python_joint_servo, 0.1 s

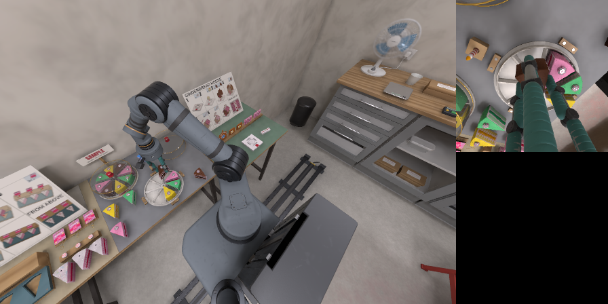R joints 34 -58 42 99 -11 45 27, 547 75 84, 0 1 -100, -27 -96 -1, 40. Torso joints 794. Base. Camera -6 116 800, 43 -42 -80, -70 -72 0
arm.servo_j([0.597, -1.018, 0.738, 1.730, -0.184, 0.780, 0.474])
arm.gripper.move(0.040)
torso.move(0.794)
base.move(0.000, 0.000, 0.000)

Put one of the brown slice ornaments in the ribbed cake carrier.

arm.servo_j([0.603, -1.026, 0.779, 1.737, -0.180, 0.719, 0.507])
arm.gripper.move(0.030)
